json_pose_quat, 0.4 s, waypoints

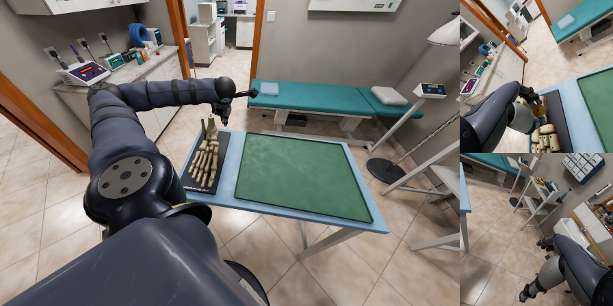R 384 -492 285, 0 0 -100, 99 -17 0, 96, tips 15 -12 123, 21 106 124, 4 106 125, -13 107 122, -28 104 102. L 440 511 185, -1 2 -100, -51 -86 -2, 21, tips 15 -30 124, 24 -66 125, 6 -65 125, -10 -41 59, -20 -38 56. Base. Head 51 48. Camera 100 61 592, 43 52 -74, 77 -63 0
{"right": {"position": [0.384, -0.492, 0.285], "rotation": [0.001, -0.765, -0.644, -0.002], "gripper": 0.096, "thumb": [0.015, -0.012, 0.123], "index": [0.021, 0.106, 0.124], "middle": [0.004, 0.106, 0.125], "ring": [-0.013, 0.107, 0.122], "little": [-0.028, 0.104, 0.102]}, "left": {"position": [0.440, 0.511, 0.185], "rotation": [0.011, -0.964, 0.264, 0.006], "gripper": 0.021, "thumb": [0.015, -0.030, 0.124], "index": [0.024, -0.066, 0.125], "middle": [0.006, -0.065, 0.125], "ring": [-0.010, -0.041, 0.059], "little": [-0.020, -0.038, 0.056]}, "base": [0.000, 0.000, 0.000], "head": [0.884, 0.831]}

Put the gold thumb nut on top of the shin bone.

{"right": {"rotation": [0.001, -0.764, -0.645, -0.002]}, "left": {"position": [0.422, 0.588, 0.219], "rotation": [0.017, -0.964, 0.264, 0.006], "gripper": 0.006, "thumb": [0.017, -0.045, 0.120], "index": [0.023, -0.058, 0.123], "middle": [0.006, -0.058, 0.122], "little": [-0.020, -0.038, 0.057]}, "head": [0.882, 0.831]}
